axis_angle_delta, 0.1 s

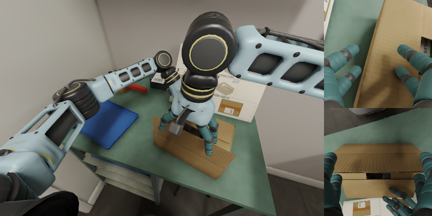R 334 26 223, 1 0 -100, 24 97 0, 112, tips 19 -66 131, 19 66 131, -19 66 131, -19 -66 131. L 536 25 122, -17 -69 -71, -97 1 22, 53, tips 19 35 131, 19 -34 131, -19 -34 131, -19 36 131. Base. Head 18 46. Camera 129 26 513, 66 22 -72, 31 -95 0

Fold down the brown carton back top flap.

right position: -1.7 0.7 -3.0; rotation: 0.31 0.95 0.01 0.5; thumb: 0.0 0.0 0.1; index: 0.0 0.0 0.0; middle: 0.0 0.0 0.0; ring: 0.0 0.1 0.0
left position: 0.1 -0.1 -0.3; rotation: 0.02 -0.95 0.30 0.5; gripper: 5.2; thumb: 0.0 0.0 0.0; index: 0.0 0.0 0.0; middle: 0.0 0.0 0.0; ring: 0.0 -0.7 0.0
base: 0.0 0.0 0.0
